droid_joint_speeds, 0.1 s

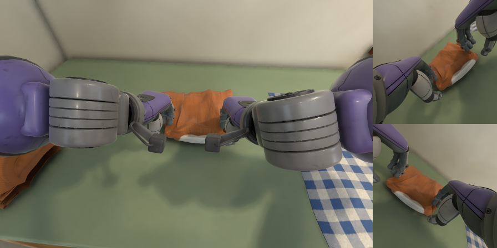R joints 143 40 -110 140 41 -80 102, 477 -61 848, 21 3 -98, 97 11 21, 29, tips 15 25 125, 21 69 125, 4 69 126, -12 70 122. L joints 126 53 -93 142 39 -78 82, 475 89 848, 20 -5 -98, -95 22 -21, 31, tips 15 -24 124, 21 -70 125, 4 -70 125, -13 -70 122. Torso joints 263. Base. Head 6 46. Camera 209 8 1145, 69 7 -72, 10 -100 0

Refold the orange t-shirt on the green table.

[0.25, 0.11, 0.15, -0.03, 0.37, 0.07, -0.21, 0.64, -0.001, -0.013, 0.000, 0.000, 0.014, 0.000, 0.000, 0.014, 0.000, 0.000, 0.013, 0.000, 0.21, 0.07, 0.21, -0.04, 0.41, -0.01, -0.18, 0.62, -0.001, 0.014, 0.000, 0.000, -0.012, 0.000, 0.000, 0.000, 0.000, 0.000, -0.014, 0.000, 0.001, 0.000, 0.000, 0.00, 0.00, 0.00]
